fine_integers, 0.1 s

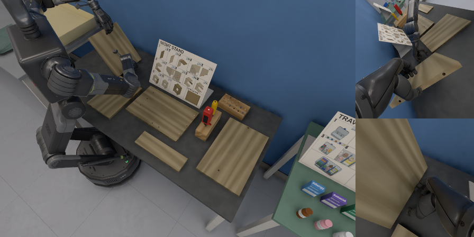R 399 208 20, -31 30 -90, 88 45 -15, 35, tips 15 14 124, 17 85 125, 6 43 74, -10 40 66, -22 39 60. L 374 405 242, -2 11 -99, -27 96 11, 40, tips 14 -19 123, 21 -75 126, 4 -74 125, -12 -75 122, -28 -77 109. Base. Camera 46 -932 1050, 33 46 -83, 82 -57 0
39931,20772,1955,-14438,-22827,-1224,3499,1480,1442,12410,1696,8531,12535,596,4350,7434,-988,4006,6584,-2158,3914,5969,37377,40468,24165,4311,-31017,-1735,4019,1358,-1913,12337,2100,-7464,12556,410,-7400,12531,-1242,-7507,12169,-2758,-7669,10907,0,0,0

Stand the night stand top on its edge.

39590,20870,2121,-13810,-22642,-1629,3481,1481,1453,12412,2100,8380,12533,622,4359,7385,-990,4008,6593,-2136,3915,5977,38445,36023,26251,4140,-30915,-1906,2420,1640,-4903,11566,2098,-7497,12529,407,-7429,12535,-1245,-7493,12167,-2753,-7655,10907,-4,-3,-3
